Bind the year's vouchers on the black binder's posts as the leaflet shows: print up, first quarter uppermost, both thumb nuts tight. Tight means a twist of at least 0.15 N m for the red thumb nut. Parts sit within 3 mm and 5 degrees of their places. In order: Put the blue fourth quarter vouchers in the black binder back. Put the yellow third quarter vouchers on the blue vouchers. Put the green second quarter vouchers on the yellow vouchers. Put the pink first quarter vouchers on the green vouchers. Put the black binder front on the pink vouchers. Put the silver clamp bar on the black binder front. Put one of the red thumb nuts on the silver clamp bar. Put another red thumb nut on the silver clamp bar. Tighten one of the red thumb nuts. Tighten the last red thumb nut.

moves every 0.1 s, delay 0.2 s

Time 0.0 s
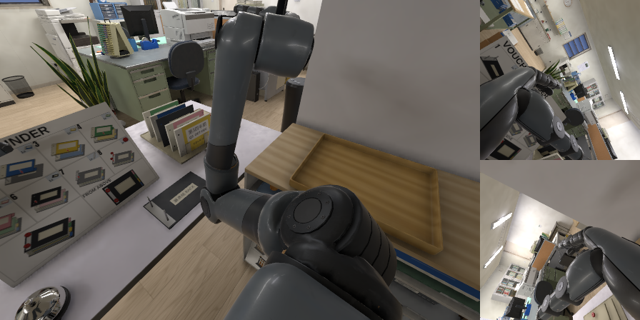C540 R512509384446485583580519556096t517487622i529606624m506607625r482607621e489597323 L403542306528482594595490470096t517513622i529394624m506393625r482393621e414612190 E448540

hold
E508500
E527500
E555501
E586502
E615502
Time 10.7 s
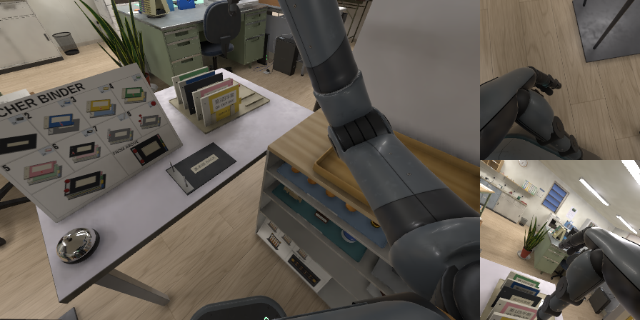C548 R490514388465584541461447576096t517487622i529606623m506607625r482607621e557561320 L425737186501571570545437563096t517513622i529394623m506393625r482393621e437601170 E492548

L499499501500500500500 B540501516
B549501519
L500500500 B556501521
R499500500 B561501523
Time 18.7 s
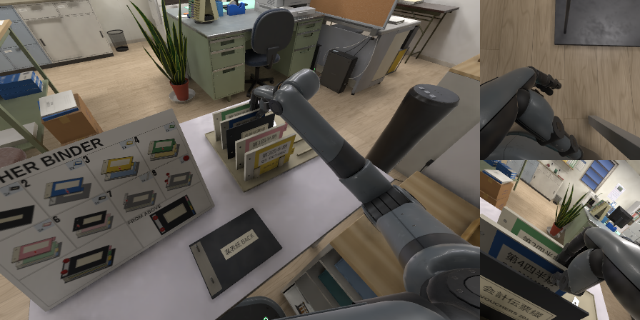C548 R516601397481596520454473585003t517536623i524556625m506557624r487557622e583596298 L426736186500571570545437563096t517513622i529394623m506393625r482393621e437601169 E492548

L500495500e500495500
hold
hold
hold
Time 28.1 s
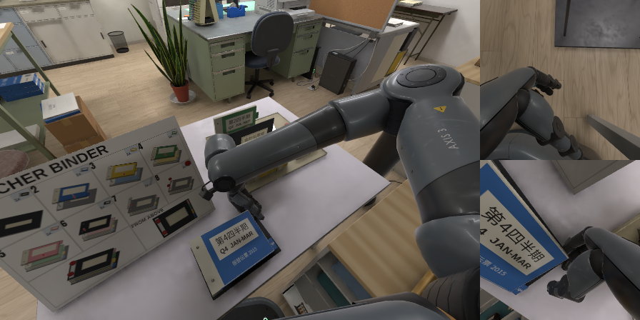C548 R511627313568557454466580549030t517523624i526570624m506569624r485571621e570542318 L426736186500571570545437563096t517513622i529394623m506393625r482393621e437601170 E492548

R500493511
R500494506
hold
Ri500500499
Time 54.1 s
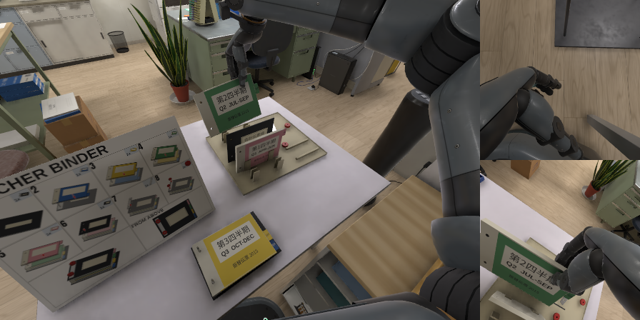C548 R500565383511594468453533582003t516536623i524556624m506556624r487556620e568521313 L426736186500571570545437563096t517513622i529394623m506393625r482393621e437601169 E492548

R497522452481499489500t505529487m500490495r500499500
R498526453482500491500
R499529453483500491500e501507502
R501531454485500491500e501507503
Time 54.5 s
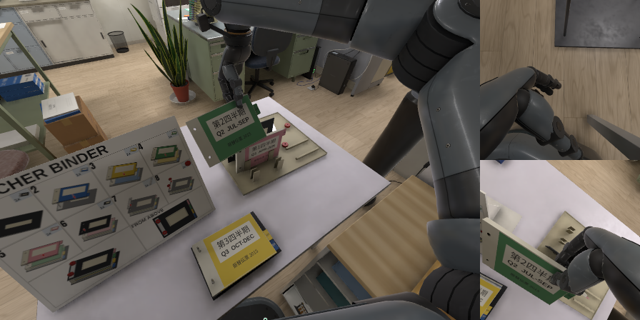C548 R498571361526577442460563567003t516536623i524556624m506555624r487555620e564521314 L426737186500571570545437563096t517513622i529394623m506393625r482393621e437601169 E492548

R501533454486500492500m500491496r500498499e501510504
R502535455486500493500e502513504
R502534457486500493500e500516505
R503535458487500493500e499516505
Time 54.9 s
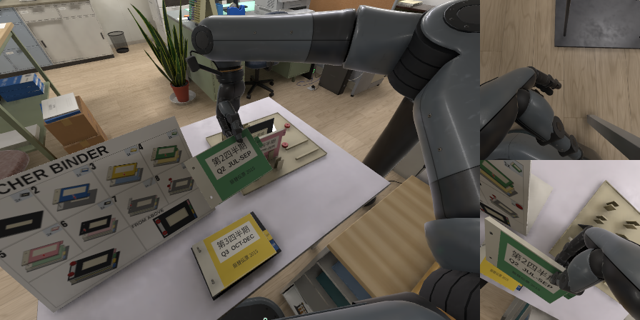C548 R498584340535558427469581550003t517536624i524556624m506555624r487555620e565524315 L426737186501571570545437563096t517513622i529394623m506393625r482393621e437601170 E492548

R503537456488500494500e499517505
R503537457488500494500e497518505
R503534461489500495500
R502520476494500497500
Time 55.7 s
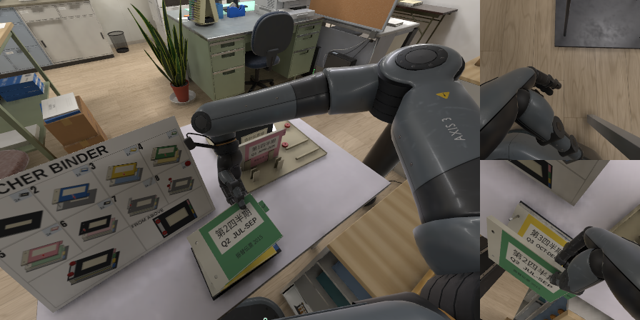C548 R500608309543528414483596523003t517536624i524556624m506554624r487553619e564536319 L426737186500571570545437563096t517513622i529394623m506393625r482393621e437601170 E492548

R499511499491505495500
R499513500491505494500
R499512500493504495500
R500510499496502498500
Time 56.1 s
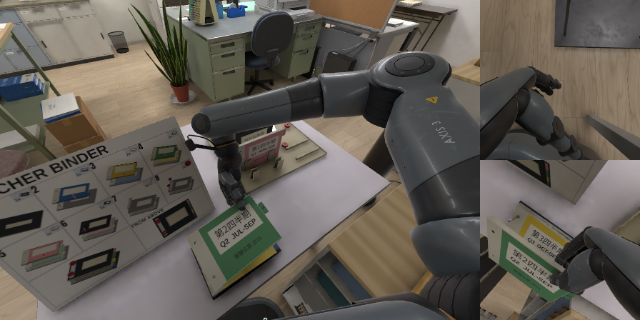C548 R500610309541521411487598517003t517536624i524557624m506554624r487553619e562539320 L425737186500571570545437563096t517513622i529394623m506393625r482393621e437601170 E492548

R500508499498501500500
R500505500
hold
Rt503529487i499484493m500492497
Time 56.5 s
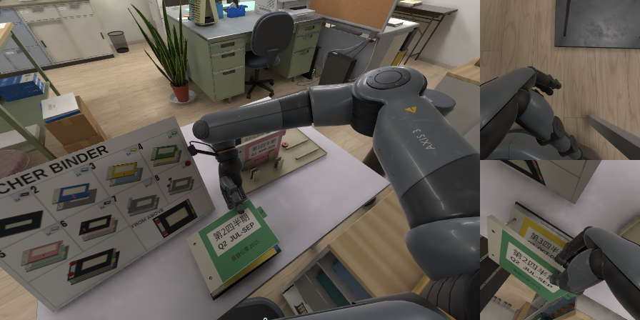C548 R499615309538513408492599511003t517536624i524556624m506554624r487553619e559544320 L426737186500571570545437563096t517513622i529394623m506393625r482393621e437601170 E492548

hold
hold
R501501500499499499500
R501503500
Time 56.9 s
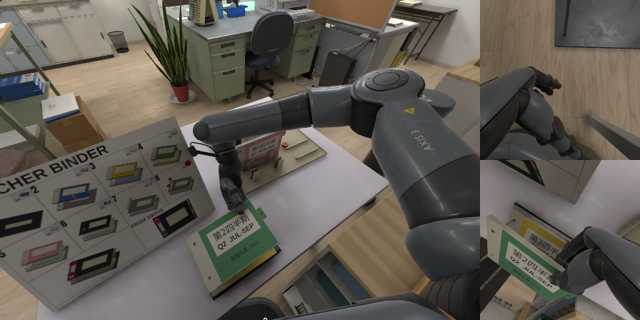C548 R499615309538513408492599511003t517536624i524556624m506554624r487553619e559545320 L426737186500571570545437563096t517513622i529394623m506393625r482393621e437601170 E492548

R500505499
R500505499
R500506500499500500500
R500507501498500500500
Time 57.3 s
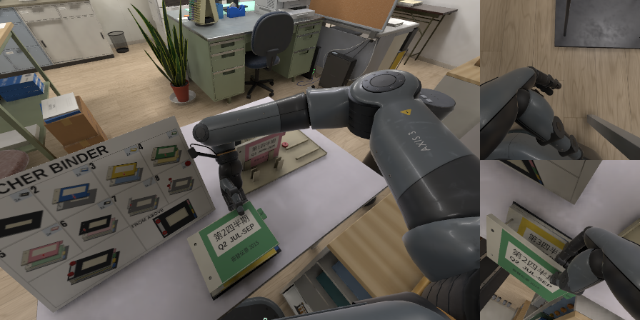C548 R500616309539512408493599510003t517536624i524556624m506554624r487553619e558546320 L426737186500571570545437563096t517513622i529394623m506393625r482393621e437601170 E492548

R501508501498500500500
R501508501498500500500
hold
R500501500
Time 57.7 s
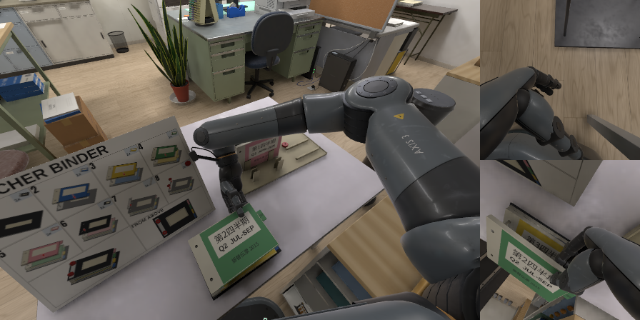C548 R500619309539510408493599508003t517536624i524556624m506554624r487553619e558548320 L426737186500571570545437563096t517513622i529394623m506393625r482393621e437601170 E492548

hold
hold
R500501499501500500500t501515495i499492497m500496498
R500501499502500500500t501500500i500499500m500499500
R500500500504500500500t500499500i500501500m500501500r500501500
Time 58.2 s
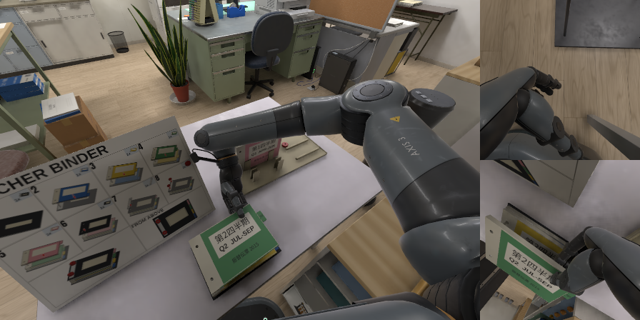C548 R500621309539509408493600507003t517536624i524556624m506554624r487554619e557549321 L426737186500571570545437563096t517513622i529394623m506393625r482393621e437601170 E492548

R500500499507500500500t500499500i500502500m500502500r500502500e502490500
R501501499509500499500t500499500i500502500m500503500r500504500
R502502498511500499500t500498500i500503500m500503500r500504500
R501502498512499500500t500492499i501508500m500509500r499508501
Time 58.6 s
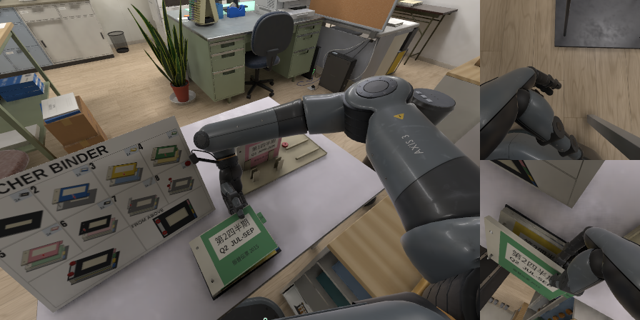C548 R500621309539515409493599513007t517533624i524558624m506556624r487554619e558547320 L426737186500571570545437563096t517513622i529394623m506393625r482393621e437601170 E492548

R501502498512499500500t500490499i501511500m500513500r499514501
R502501498512500499500i501509500m500511500r499514501e503484498
R502501497512500499500t500496500m500510501r499511500
R503501498511499499500m500510502r500502500
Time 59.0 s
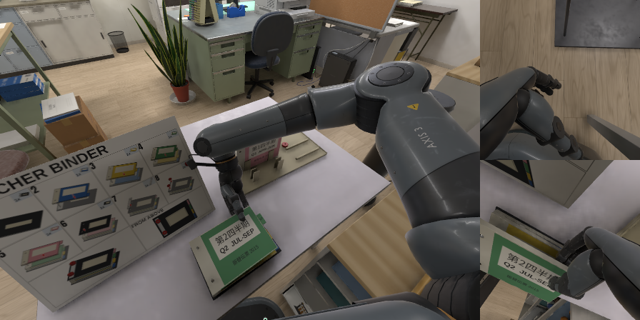C548 R500623308540530413494595530019t517528623i525565624m506562624r486564620e560541320 L426737186500571570545437563096t517513622i529394623m506393625r482393621e437601170 E492548

R504501500510499499500m500510502
R506501501508500500500m500510502
R508501503506500500500m500510502
R511501505m500510502
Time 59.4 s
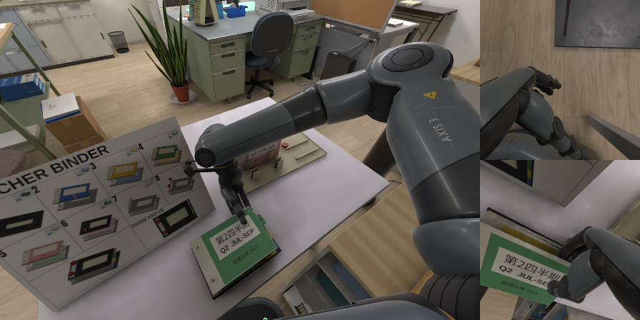C548 R501623308541544420494589546028t517523623i526570624m506566623r485572620e561535319 L426737186501571570545437563096t517513622i529394623m506393625r482393621e437601170 E492548

R513501507m500510502
R515501508
R515500508m500509502
R514500509
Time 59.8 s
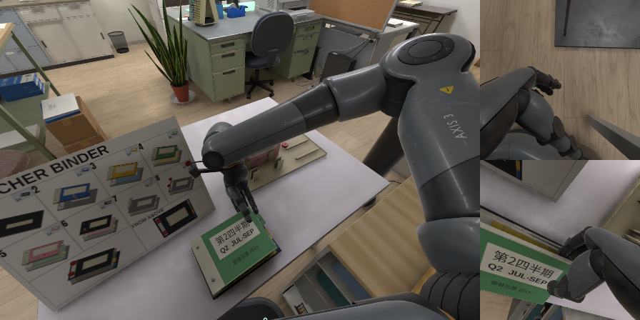C548 R505623310541549423494586551029t517523623i526570624m506569624r485571620e565533318 L426737186501571570545437563096t517513622i529394623m506393625r482393621e437601170 E492548

R512500510m500497500e505497498
R508502513m500493499
R505504515
R503500514
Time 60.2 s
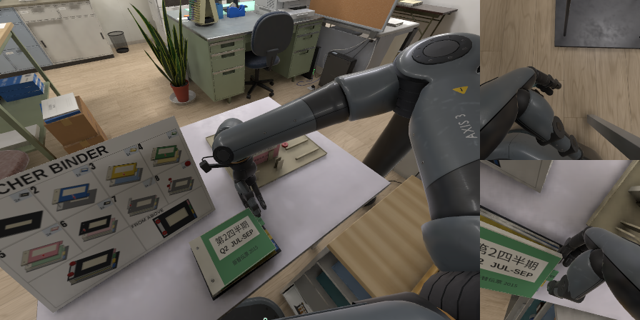C548 R511623313541548423494586551034t517523623i526570625m506577626r485571620e569532317 L426737186500571570545437563096t517513622i529394623m506393625r482393621e437601170 E492548

R501494511
R499494507
hold
hold
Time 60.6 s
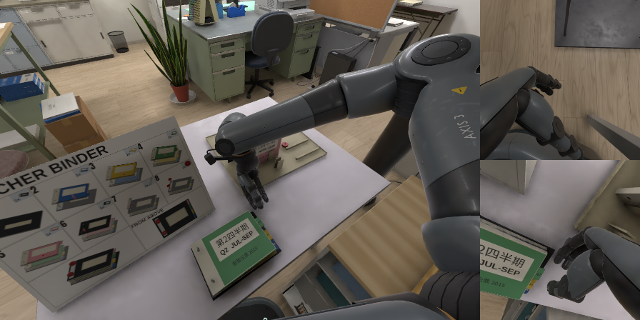C548 R512622319541548423494586551030t517523623i526570624m506571625r485571620e569533317 L425736185500571570545437563096t517513622i529394623m506393625r482393621e437601169 E492548

hold
hold
hold
R500500499
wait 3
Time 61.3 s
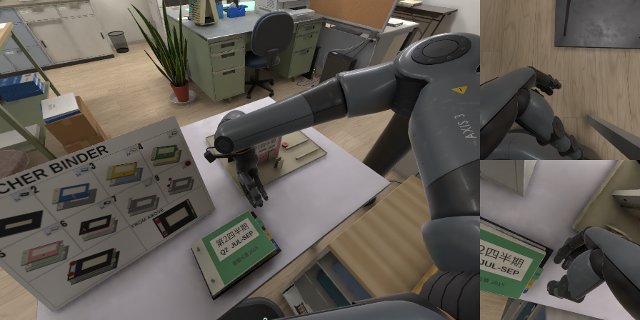C548 R512622320541548423494586551030t517523623i526570624m506571625r485571620e569532317 L426737186500571570545437563096t517513622i529394623m506393625r482393621e437601170 E492548

R504481512508499505500t500501500i500499500m500499500r500496500
R508461524516498510500t500507499i500497499m500497499
R511455527519498512500t500501500i500499500m500497500r500499500
R511458527519497512500t500504500i500498500r500499500e536476475
R510460530520497513500t501513497i499493499m500496499e536480472
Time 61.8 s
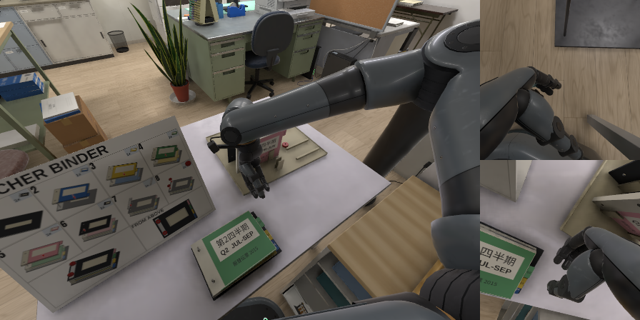C548 R514614325538560430487578561028t517525623i526569624m506570625r486568621e576526313 L426737185501571570545437563096t517513622i529394623m506393625r482393621e437601169 E492548

R511463532521497514500t500500501i500498500m500499500e537488471
R513468532522497515500t500506498i500497499m500497499e537496470
R513474532522496515500t499493502i500502501m500501501
R513480533523496515500
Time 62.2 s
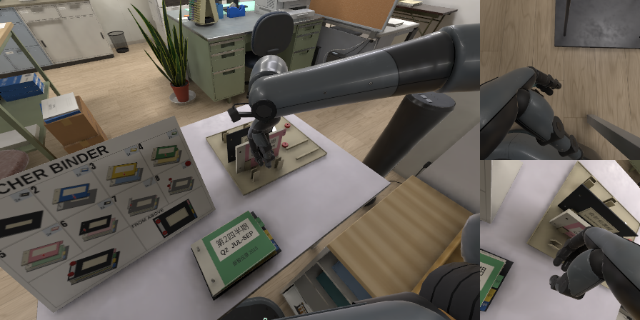C548 R518597340526585455471552581014t518534622i525564624m506566624r486567620e592518302 L426737186501571570545437563096t517513622i529394623m506393625r482393621e437601170 E492548

R512486534523497516500i500502501
R512494534523497516500
R513500534524497516500t500499500
R513506533523497516500
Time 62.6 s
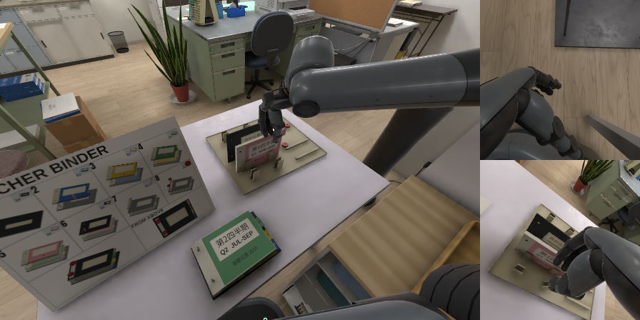C548 R523587356505599489459513590022t517528624i525566625m506567625r486567620e606521289 L426737186500571570545437563096t517513622i529394623m506393625r482393621e437601170 E492548

R511510530521497515500
R507510520514498510500
hold
R500502501
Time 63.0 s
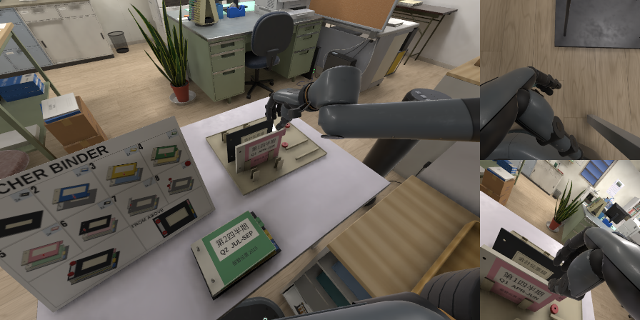C548 R528588371483596523456472585023t516527624i525567625m506567625r486567620e614530282 L425737186500571570545437563096t517513622i529394623m506393625r482393621e437601170 E492548

hold
hold
R502507500500500501500
R503515500501499501500
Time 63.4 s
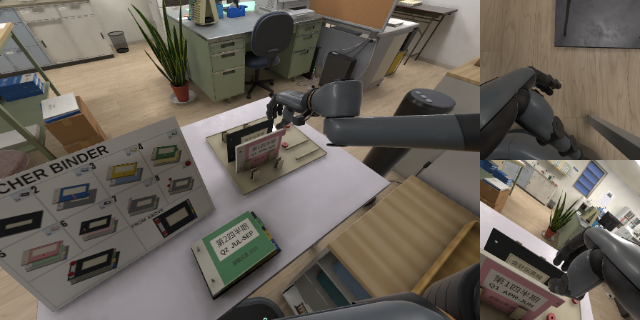C548 R529589373480594527456467584023t516527624i525567625m506567625r486567620e615532282 L426737186501571570545437563096t517513622i529394623m506393625r482393621e437601170 E492548

R502518500
R501518500
R500517500
R500516500
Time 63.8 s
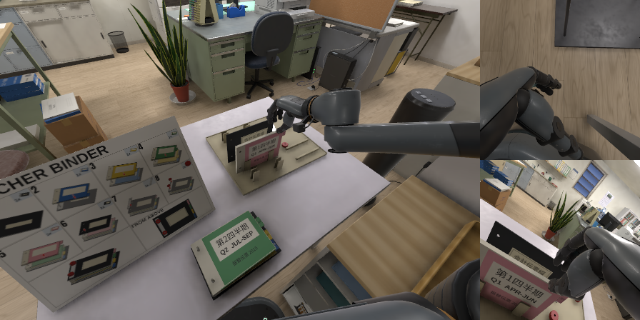C548 R530595373479594527456466583023t516527624i525567625m506567625r486567620e616535282 L425737186500571570545437563096t517513622i529394623m506393625r482393621e437601170 E492548

R500516500
R500516500
R500511500
hold
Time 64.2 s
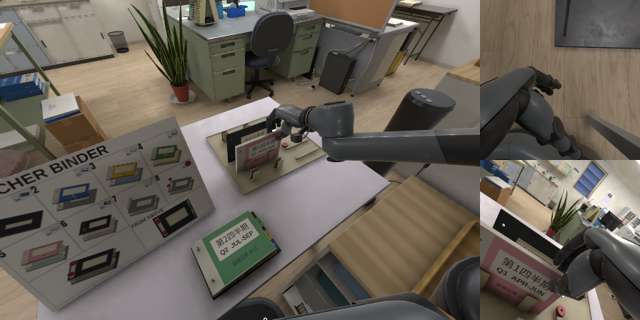C548 R530602373479594527456466583023t516527624i525567625m506567625r486567620e616539284 L425737186500571570545437563096t517513622i529394623m506393625r482393621e437601170 E492548

R500500500
Rt500502500i500499500m500498500
Rt500506500i500495500m500494500r500496500
hold
Rt500506500i500495500m500494500
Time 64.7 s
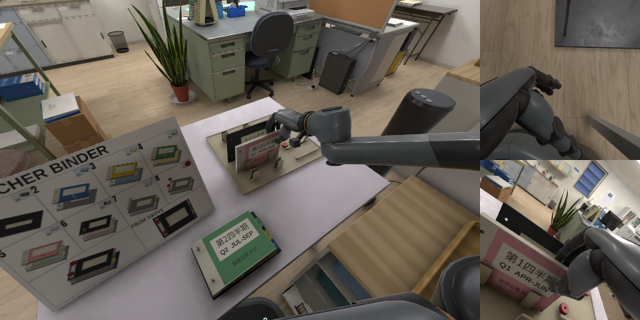C548 R530605373479594527456466583023t516527624i525566625m506566625r486567620e616540285 L426737186500571570545437563096t517513622i529394623m506393625r482393621e437601170 E492548

Rt500505500i500495500m500494500r500496500
Rt500505500i500495500m500494500r500496500
Rt500505500i499495500m500496500
Rt500501500i499494500m500499499r500496500
